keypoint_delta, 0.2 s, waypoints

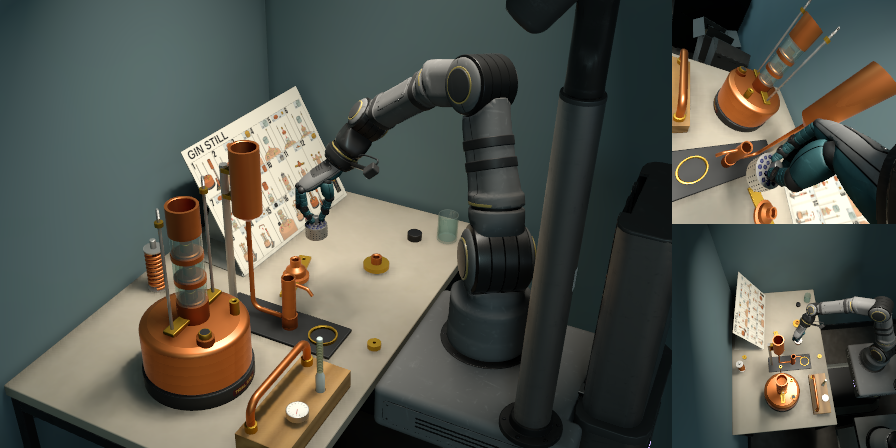R -41 861 1416, 1 100 0, -99 1 -14, 4, tips 13 27 104, 18 46 106, 3 43 106. Base. Camera 1841, 0 53 85, 100 0 0

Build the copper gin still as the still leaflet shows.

R469448460496500498505500500t501511496i498492496m500495498
